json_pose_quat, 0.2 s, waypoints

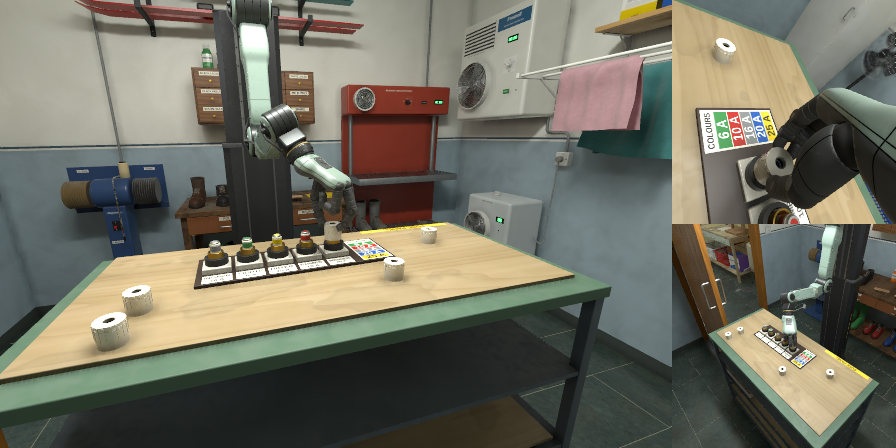R 535 107 98, -1 0 -100, 69 72 -1, 33, tips 18 29 148, 31 81 150, 7 80 149, -13 49 71. Base. Camera 1236 -121 300, -91 31 -27, 32 95 -2
{"arm": {"position": [0.535, 0.107, 0.098], "rotation": [0.004, -0.372, -0.928, 0.001], "gripper": 0.033, "thumb": [0.018, 0.029, 0.148], "index": [0.031, 0.081, 0.150], "middle": [0.007, 0.080, 0.149], "ring": [-0.013, 0.049, 0.071]}, "base": [0.000, 0.000, 0.000]}

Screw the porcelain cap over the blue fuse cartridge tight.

{"arm": {"position": [0.536, 0.109, 0.098], "rotation": [0.001, -0.494, -0.869, -0.002], "gripper": 0.018, "thumb": [0.021, 0.047, 0.144], "index": [0.030, 0.071, 0.148], "middle": [0.007, 0.074, 0.147], "ring": [-0.013, 0.050, 0.068]}}
